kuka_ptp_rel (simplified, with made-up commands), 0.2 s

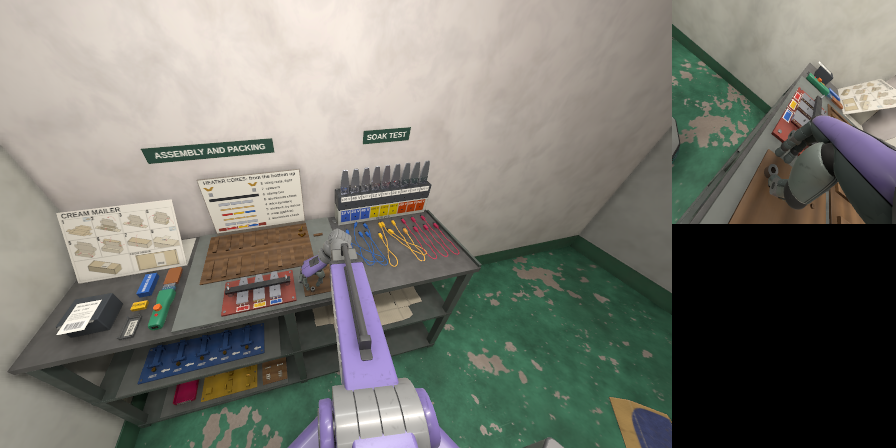R joints 36 82 44 37 -89 -101, 511 -197 855, 1 0 -100, 46 89 0, 25, tips 15 27 122, 24 68 123, 6 67 123, -9 31 79, -18 32 70. Torso joints 626. Base. Camera 20 113 1618, 59 -52 -62, -66 -75 0

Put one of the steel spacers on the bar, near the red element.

PTP_REL {A1 0.04, A2 -0.35, A3 0.5, A4 0.00, A5 0.26, A6 -0.24}
GRIP(25.3)
